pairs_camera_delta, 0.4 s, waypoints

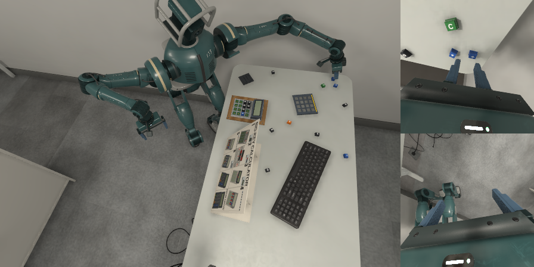R -229 -8 1109, 12 46 88, -87 48 -13, 110. L 810 -351 1291, 45 47 76, 19 -88 43, 32. Base. Camera 1134, -12 -45 -88

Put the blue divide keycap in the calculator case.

R: position x=+0 y=+0 z=+0 | L: position x=+9 y=-8 z=+8 rotation rx=+0.1 ry=+1.1 rz=-0.9 | base forward=+0 left=+0 turn_left=+0.0
